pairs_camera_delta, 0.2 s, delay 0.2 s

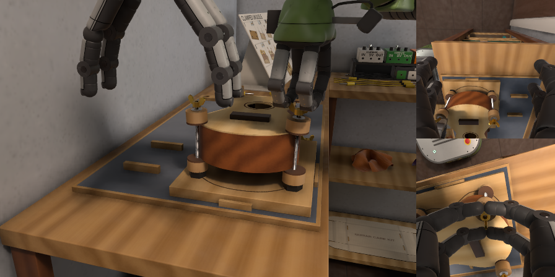R 130 -42 518, 1 94 35, -51 30 -81, 0, tips 18 -9 130, 18 6 130, -18 8 130, -18 -7 130. L -48 -55 364, 1 94 34, -95 -10 29, 126, tips 18 71 147, 18 -71 147, -18 -71 147, -18 71 147. Base. Camera 293, 0 -94 -34

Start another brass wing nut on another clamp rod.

R: position x=+0 y=-16 z=+5 rotation rx=-0.3 ry=+0.5 rz=+0.4 grip=+16 thumb thumb_x=+0 thumb_y=-8 thumb_z=+0 index index_x=+0 index_y=+10 index_z=+0 middle middle_x=+0 middle_y=+9 middle_z=+0 ring ring_x=+0 ring_y=-10 ring_z=+0 | L: position x=+0 y=+0 z=+0 grip=-1 thumb thumb_x=+0 thumb_y=+0 thumb_z=+0 index index_x=+0 index_y=+0 index_z=+0 middle middle_x=+0 middle_y=+0 middle_z=+0 ring ring_x=+0 ring_y=-1 ring_z=+0 | base forward=+0 left=+0 turn_left=+0.0
